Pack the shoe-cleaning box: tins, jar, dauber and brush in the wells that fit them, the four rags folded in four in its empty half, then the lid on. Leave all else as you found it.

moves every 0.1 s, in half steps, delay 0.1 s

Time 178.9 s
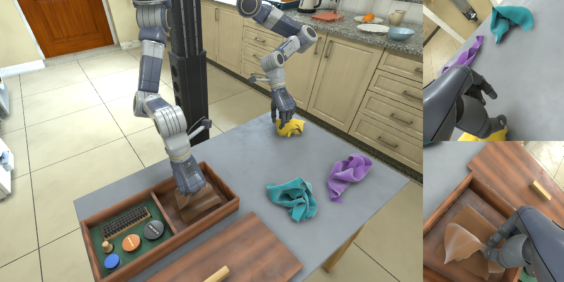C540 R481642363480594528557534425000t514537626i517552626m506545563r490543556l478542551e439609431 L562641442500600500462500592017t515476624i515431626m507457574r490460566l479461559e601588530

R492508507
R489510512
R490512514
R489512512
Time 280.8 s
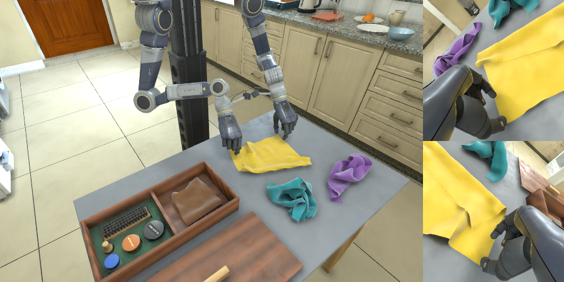C540 R517656423501600498532498405021t515522624i515572625m507544574r490540566l479539560e432621461 L567656443501600497459503591021t515478624i515428625m507456574r490460566l479461560e565617546

R499508498 L500506500
R499516496 L500514500
R499518498 L499518498
R499516498 L499516498500500500500
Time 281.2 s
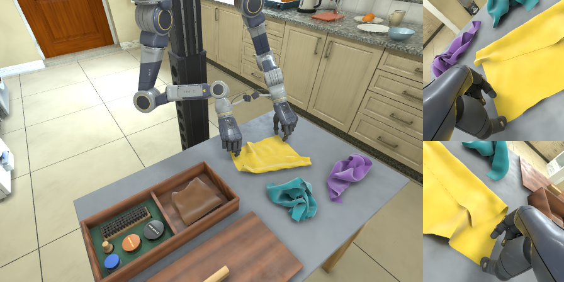C540 R517658422501600498531498405021t515522624i515572625m507544574r490540566l479539560e431621460 L568658443501600497459503591021t515478624i515428625m507456574r490460566l479461560e565617546

L500510500
R498506501
hold
hold
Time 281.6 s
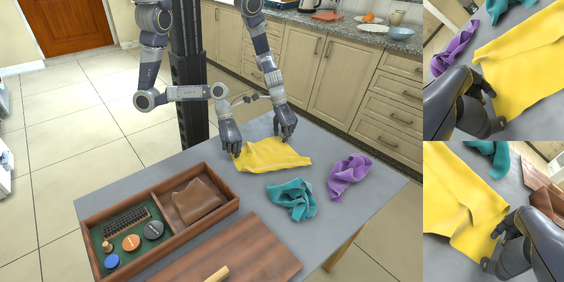C540 R517659422501600498531498405021t515522624i515572625m507544574r490540566l479539560e431621460 L568659443501600498459502591020t515478624i515428625m507456574r490460566l479461560e565618546

Rt500504500i500495500 Lt500496500i500504500
hold
Ri500495500 Li500505500
Rt500504500i500495500 Lt500495500i500505500
Ri500495500 Li500505500
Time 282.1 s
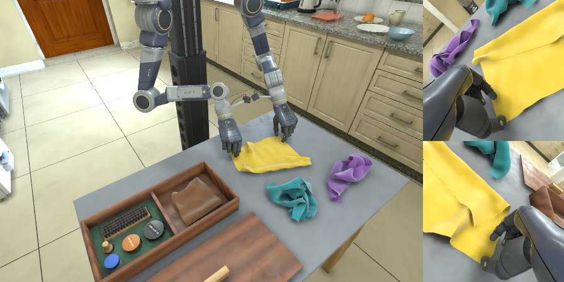C540 R517659422501600498531498405016t515524624i515567625m507544574r490540566l479539560e431621460 L568659443500600498459502591017t515476624i515433625m507456574r490460566l479461560e565618546

Rt500504500i500495500 Lt500495500i500505500
Rt500504500i501494500 Lt501494500i501505500
Rt500504500i501494500 Lt501494500i501505500
Rt500504500i501494500 Lt501493499i501505500
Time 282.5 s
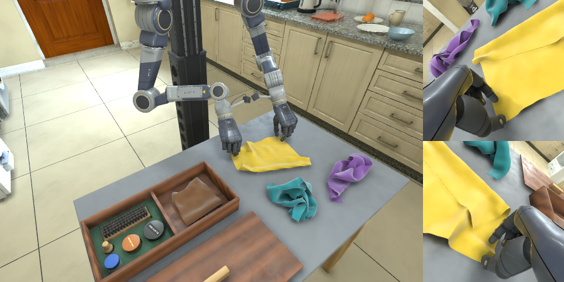C540 R517659422501600498532498405011t515526624i516560626m507544574r490540566l479539560e431621460 L568659443500600498459502591011t514474625i516440625m507456574r490460566l479461560e565618546

Rt500505500i500494500 Lt500493499i500505500
Rt500505500i500494500 Lt500493499i500505500
Rt500505500i501494499 Li500505500
Rt500505500i501493498 Lt501495500i501506499
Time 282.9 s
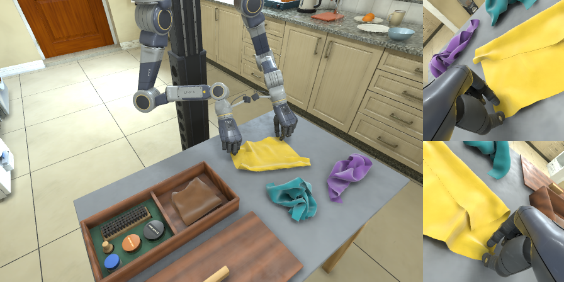C540 R517659422501600498531498405003t515530624i516553626m507544574r490540566l479539560e431621460 L568659443501600498459502591003t515468624i516445626m507456574r490460566l479461560e565618546

Rt501505500 Lt500496500i501506498
Rt500506500 Lt500496500i501505498
Rt501505499i501496499 Lt500495500i500502500
Rt501512497i502489496m500500498r500500498l500500498 Lt500495500
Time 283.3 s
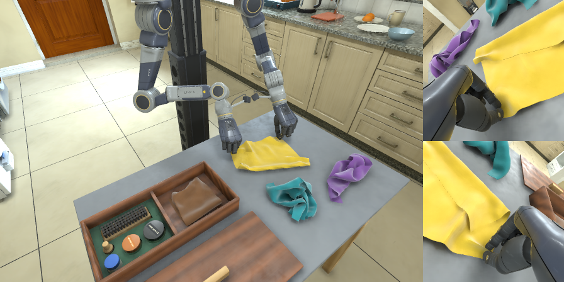C540 R517659422501600498532498405000t515533625i517548624m507544574r490540566l479539560e431621460 L568659443501600497459503591000t515464624i517451624m507456574r490460566l479461560e565618546

Rt502518494i503483492m500500497r500500497 Lt500494500
Rt502519493i503482491m500500497l501500497 Lt500492499i500503499
Rm500500497r500500497 Lt500491499
Rm500500497r500500497l501501497 Lt500490499
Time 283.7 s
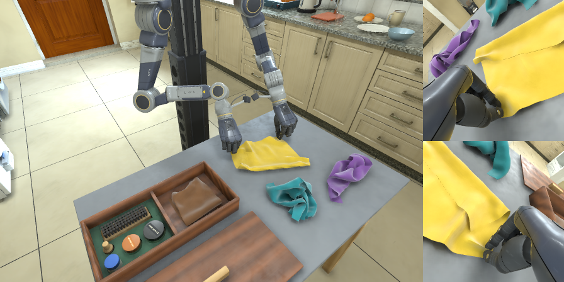C540 R517659422501600498531498405000t515534624i518547624m507544571r490540564l479539558e431621460 L567659443501600498459502591000t514463626i517450625m507456574r490460566l479461560e565618546

Rt502518494i503483492m500500497r500500497 Lt501492498i500502500
Rm500500497r500500497l500500498 Lt502486495i502510496m500500498r500500499l500500498
Rm500500497r499500497l500500498 Lt502478492i503518492m500500497r500500497
Rm500500497l500500498 Lt503475491i504519491m500500497l501500497
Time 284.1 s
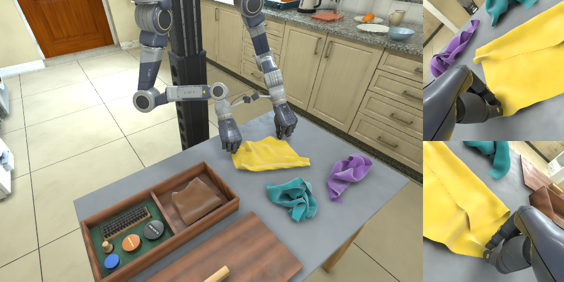C540 R517659422501600498532498405000t515534624i517547624m507544567r491540560l479540555e431621460 L567659443500600498459502591000t514461626i517451625m507456574r490460566l479461559e565618546

Rm500500497r500501498l500501498 Lm500500497r500500497
L502506499m500500497r500500497l501499497
Rm500501498l500501499 Lm500500497r500500497
Rr499501499l500501499 Lm500500497r500500497l500500498
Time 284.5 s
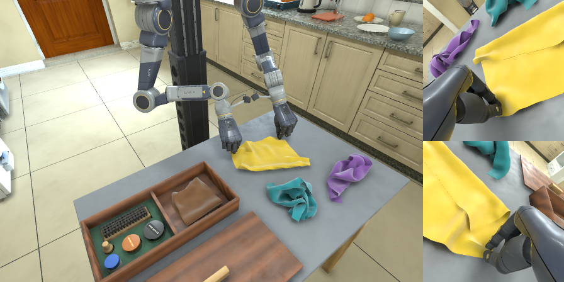C540 R517659422501600498532498405000t515534624i517547624m507544564r490541557l479541552e431621460 L567659443500600497459502591000t513460626i517451625m507456569r490460562l479461556e564618546

R499502498 L502504499m500500497r500500497l500500498
R501490497497498499500r500501499 L502492499m500500497l500500498
R502478499497494499500r500502499 L502478499497500499500m500500497r500499498l500499498
R500470500497494499500 L500468500
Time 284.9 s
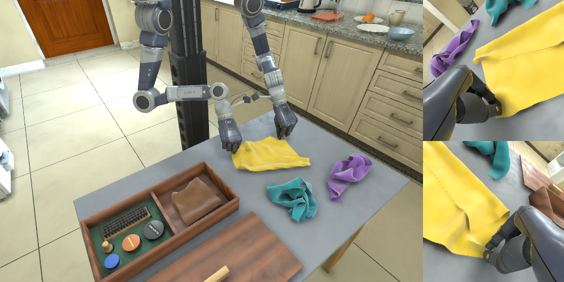C540 R517659421501600498532497405000t515534624i517547624m507545563r490542556l478542551e431621460 L568659443501600498459502591000t513459626i517451625m507456566r491460558l479460553e564618546

R500468500497494499500 L498468501497500499500t504477492m500499498r499499499l500499499
R500468500497494499500 L496468501497500499500r499499499l500499499
R500472500497494499500 L498472501t503490496i501507498m500500501r499498500l500499500
R500484500 L500484500t503498499i500499501m500501505r500500503l501501503
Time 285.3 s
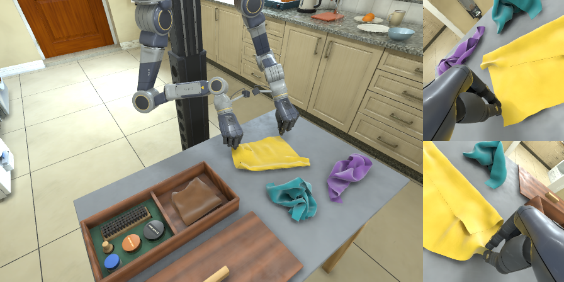C540 R518652421502600496537495407000t515534624i517547624m507545563r490543556l478542551e431620459 L568652442501600496459505591000t512459626i517451625m507455563r490459557l478459551e565618545

Lm500501507r500501506l501502505
Lt502496499i500501500m500501506r500501506l501502505
Lm500500504
Lt501494498i500503499r500500502l500500502
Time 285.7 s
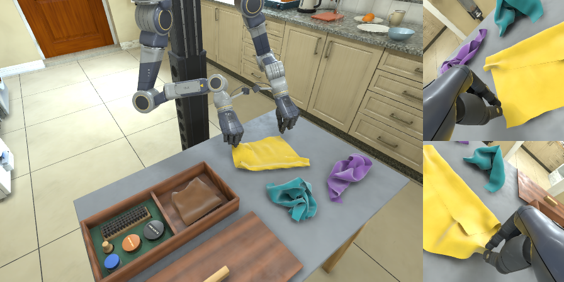C540 R518650421502600495538495408000t515534624i517547624m507545563r490543556l478542551e431620459 L568650442501600496459505591000t514460626i517449626m507457570r490459563l479461557e565618545

hold
Lt502494498i501504499
Lt502494498r500500499l500500499
Lm500500499
hold
Lr500500499
hold
Lt501495498l501500499
Lm500500499
hold
Lr500500499
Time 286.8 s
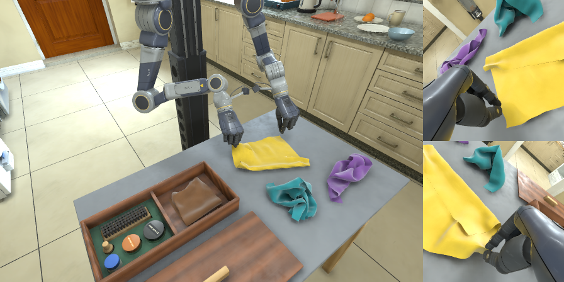C540 R518650421502600495538495408000t515534624i517547624m507545563r490543556l478542551e431620459 L568650442501600496459505591000t514460625i517449625m507456570r490459562l479461556e565618545

Lm500500499
Lr500499499l500499499
hold
Li501503499m500500499
hold
Lt501495498i500501499
Lt501498499i500498500m500500502r500501501l500501501
Li500497501m499500503r500501503l500501502
Lt501496499i500498501m499500504l500501503
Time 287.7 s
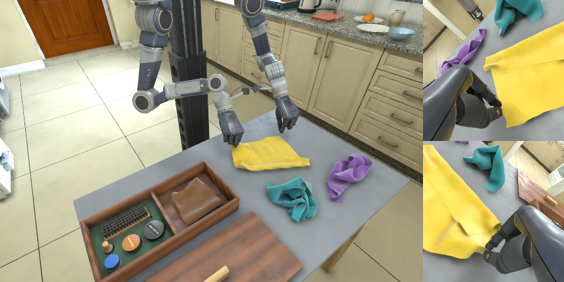C540 R518650421502600495538495408000t514534624i517547624m507545563r490543556l478542551e431620459 L568650442501600496459505591000t514462625i518451625m507456570r490459562l479460556e565618545

Lt501494498i500500499m500500502
Lt501490497i501507497m500500499r500500499l501500500
Lt501494498i500504498m500500497r500500497l501499497
Lt501496499i500503499m500500497
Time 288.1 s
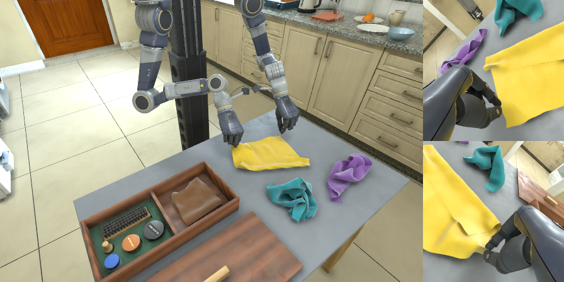C540 R518650421502600495538495408000t514534624i517547624m507545563r490543556l478542551e431620459 L568650442501600496459505591000t514459624i518448625m506456572r490460564l479461558e565618545

Lm500500497r500499498
Ll500500499
hold
hold
Li501503499
hold
hold
Li500503499
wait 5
Lt501497498
hold
hold
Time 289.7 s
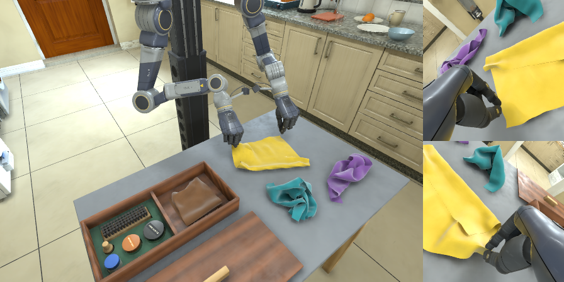C540 R518650421502600495538495408000t514534624i517547624m507545563r490543556l478542551e431620459 L568650442501600496459505591000t514459624i518448626m506456568r490459561l479460555e565618545

Lt501497499
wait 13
Lt501496499
hold
hold
hold
hold
hold
hold
hold
hold
hold
hold
hold
Lt501497499
hold
hold
hold
hold
hold
hold
hold
hold
hold
hold
hold
hold
L498502501t501500500i500499500m500500501
L499506498t500511501i499489502m500500504r500500502l500500502
L499508498t500521501i498478501m500500506l500501504
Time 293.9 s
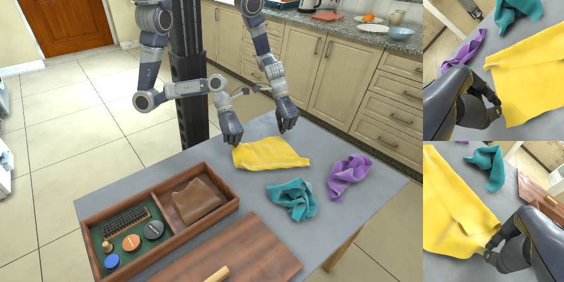C540 R518650421502600495538495408000t514534624i517547624m507545563r490543556l478542551e431620459 L568650442501600496459505591000t514460623i518447626m506456568r490459561l479460555e565618545

L499508498t500521500i498479500m500500505r500500502l500501504
L499508498r500500502
L499508498t501505500i499496499r500500502
L499506498r500500502
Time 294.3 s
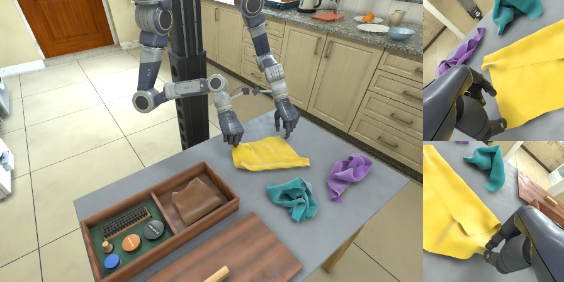C540 R518650421502600495538495408000t514534624i517547624m507545563r490543556l478542551e431620459 L568653441501600496459504591027t514482624i516424626m506457574r490459564l478461559e565618544

L499506498t501499500
Lt500499500i500501500r500501501
hold
hold
L501508502t500499500
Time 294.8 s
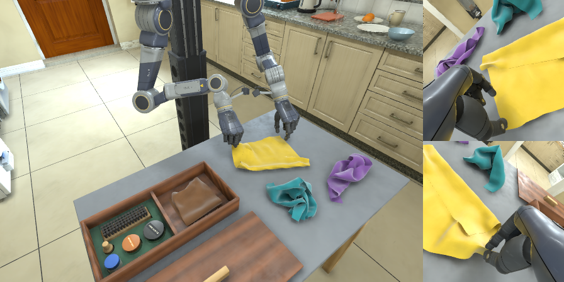C540 R518650421502600495538495408000t514534624i517547624m507545563r490543556l478542551e431620459 L568654441501600496459505591026t515481624i516425626m506457574r490460566l478461559e564618544

L501516502
L499518503
L498518501
L498518501
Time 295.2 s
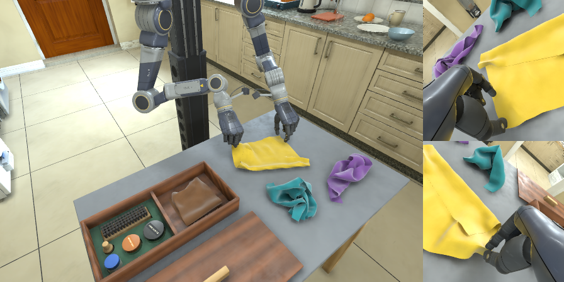C540 R518650421502600495538495408000t514534624i517547624m507545563r490543556l478542551e431620459 L568657441501600496459505591025t515481624i516425626m506457574r490460566l478461559e564618545

L498516501
L499510503
hold
hold
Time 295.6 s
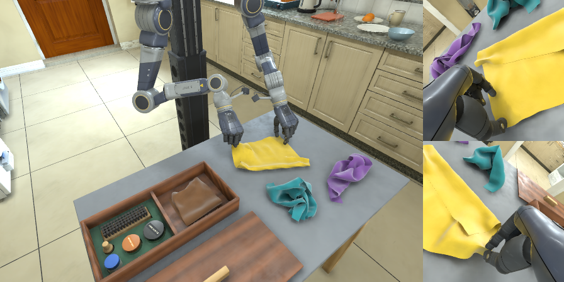C540 R518650421502600495538495408000t514534624i517547624m507545563r490543556l478542551e431620459 L568659441501600495459505591024t515480624i516425626m506457574r490460566l478461559e564618545

hold
Lt501500501
Lt500496501i499506500
hold
Lt501495500i500506500
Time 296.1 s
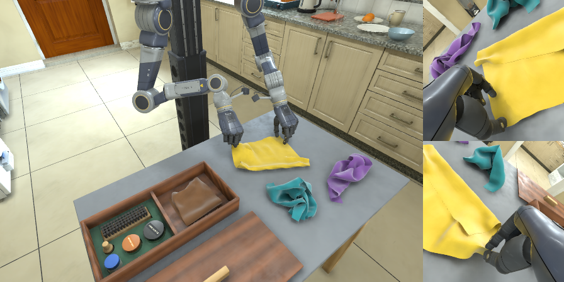C540 R518650421502600495538495408000t514534624i517547624m507545563r490543556l478542551e431620459 L568659441501600496459504591021t514479625i515430626m506457574r490460566l478461559e564618545

Lt500494500i500507500
Li500507500
Lt501493500i501507500
Lt501492499i501507499
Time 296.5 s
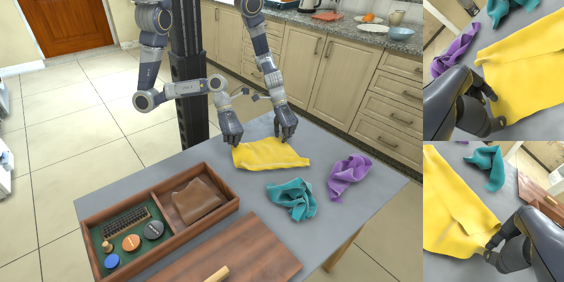C540 R518650421502600495538495408000t514534624i517547624m507545563r490543556l478542551e431620459 L568659441501600496459504591014t514476625i515438626m506457574r490460566l478461559e564618545

Lt501492499i501507499
Lt501493500i501506500
Li500504500
Lt500494500i500505500
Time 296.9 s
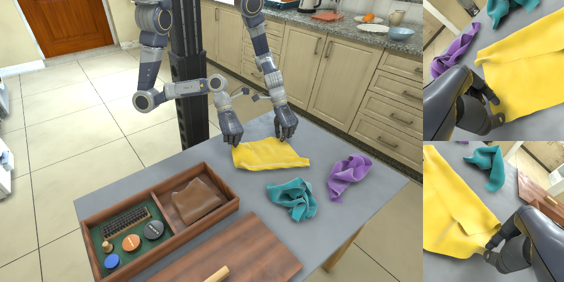C540 R518650421502600495538495408000t514534624i517547624m507545563r490543556l478542551e431620459 L568659441501600496459504591006t514471625i517445626m506457574r490460566l478461559e564618545

Lt500492499i500505499
Lt501491499i501505499
Lt501492499i501504499
Lt501492499
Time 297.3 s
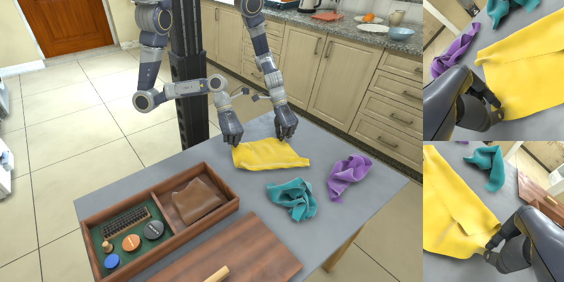C540 R518650421502600495538495408000t514534624i517547624m507545563r490543556l478542551e431620459 L568659441501600496459504591000t514466625i517450625m506457574r490460566l478461559e564618545

Li500503499
Lt500493499
Lt500493500
hold
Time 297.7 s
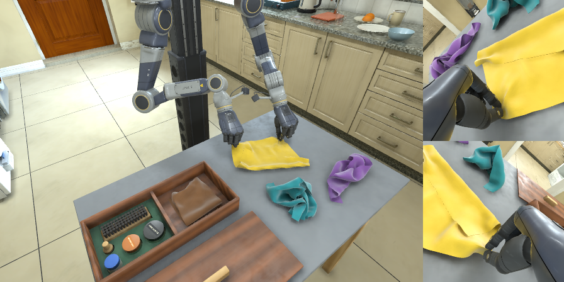C540 R518650421502600495538495408000t514534624i517547624m507545563r490543556l478542551e431620459 L568659441501600496459505591000t514463625i517451625m506457574r490460566l478461559e564618545

Lt501491499i500498501
L503508501502500499500t501492498i500502500
Lt502486495i502509497m500500498r500500499l501500499
Lt502480492i503517493m500500497r500500497l501500497
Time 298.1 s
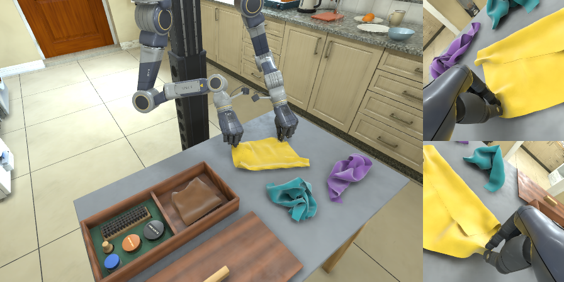C540 R518650421502600495538495408000t514534624i517547624m507545563r490543556l478542551e431620459 L568659441501600496459504591000t514460626i517449626m506456574r490460566l478461559e564618545

Lt502478492i503518492m500500497
Lm500500497r500500497l501500497
Lm500500497r500500497
Lm500500497l500500498
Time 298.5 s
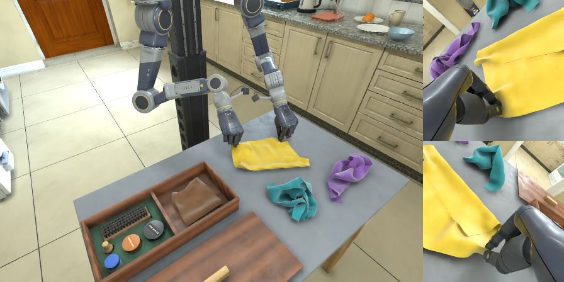C540 R518650421502600495538495408000t514534624i517547624m507545563r490543556l478542551e431620459 L568659441501600496459504591000t514459625i518451625m506456570r490460562l479461556e564618545

Lt503479492m500500497r500500497l500500498
Lm500500497l500499498
Lt503482493i502514494m500500499l500500499
Lt502498498i499499499m500500503r500500502l500500502
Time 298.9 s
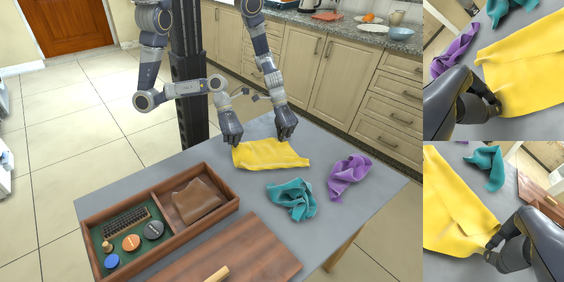C540 R518650421502600495538495408000t514534624i517547624m507545563r490543556l478542551e431620459 L568659441501600496459504591000t514459625i517450625m506456566r491460559l479460553e564618545

Lt501516500i498483501m500500506r500500504l500501503
Lt501519499i498477501m500500506r500501504
Lt501523499i499481500m500500502l500500502
Lt500521500i499488500m500500502r500500502l500500502
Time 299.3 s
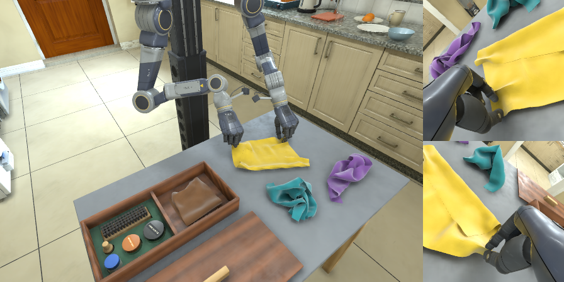C540 R518650421502600495538495408000t514534624i517547624m507545563r490543556l478542551e431620459 L568659440501600496459504591012t515471623i516432625m506456572r491461563l479461556e564618545

Lt500518500i499492499m500500502
Lt500514501r499500502l500500502
Li500501500r499500502
Lt501496501i501504500r500499501
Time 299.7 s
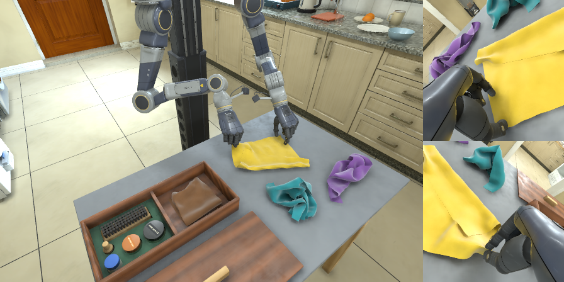C540 R518650421502600495538495408000t514534624i517547624m507545563r490543556l478542551e431620459 L568659441501600496459504591029t515485623i515425625m506456574r490461565l478461558e564618545

Lt501485499i501511499m500500497r500499498l501499499
Lt502479497i502515497r500500497l501499497
Lt501481497i501513497m500500497r500500497
Lt500491499i500506499m500500497r500500497l501500498
